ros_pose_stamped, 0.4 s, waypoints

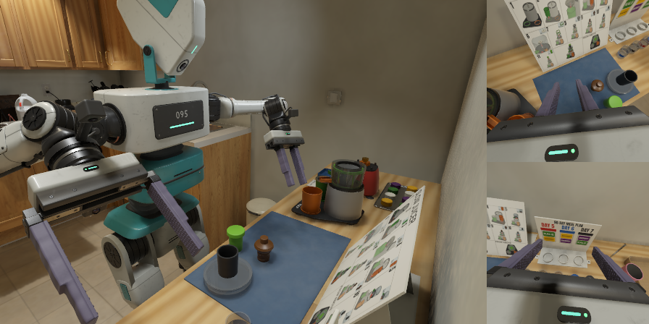R 518 -422 303, 82 -7 -57, -9 -100 0, 128. L 472 154 206, 51 -33 -80, -40 -91 12, 42. Base. Camera 750 -573 531, -52 79 -33, 83 55 1
right_pose: {position: {x: 0.5180, y: -0.4216, z: 0.3030}, orientation: {x: 0.886, y: -0.040, z: 0.462, w: 0.021}}
right_gripper: {position: 0.1280}
left_pose: {position: {x: 0.4717, y: 0.1538, z: 0.2057}, orientation: {x: 0.932, y: -0.175, z: 0.294, w: 0.120}}
left_gripper: {position: 0.0416}
base: {forward: 0.0000, left: 0.0000, turn_left: 0.000}

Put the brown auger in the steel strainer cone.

left_pose: {position: {x: 0.4291, y: 0.0353, z: 0.1209}, orientation: {x: 0.823, y: -0.359, z: 0.400, w: 0.184}}
base: {forward: -0.0002, left: 0.0000, turn_left: 0.000}
